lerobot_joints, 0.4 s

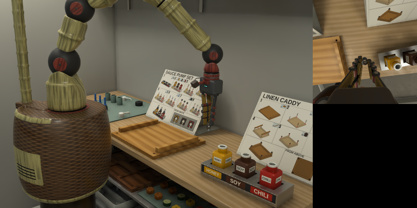R joints 57 19 34 83 1 43 -34, 359 -498 180, 1 1 -100, -40 -92 -1, 17. Torso joints 342. Base. Camera -937 -1148 664, 78 56 -28, 58 -82 0
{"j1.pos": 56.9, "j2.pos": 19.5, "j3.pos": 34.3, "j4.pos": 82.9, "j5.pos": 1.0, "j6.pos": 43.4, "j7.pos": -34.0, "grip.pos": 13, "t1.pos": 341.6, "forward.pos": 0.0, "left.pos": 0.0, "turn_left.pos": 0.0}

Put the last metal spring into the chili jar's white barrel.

{"j1.pos": 64.2, "j2.pos": 27.4, "j3.pos": 29.9, "j4.pos": 73.3, "j5.pos": 0.2, "j6.pos": 49.5, "j7.pos": -39.3, "grip.pos": 9, "t1.pos": 341.6, "forward.pos": 0.0, "left.pos": 0.1, "turn_left.pos": 0.0}
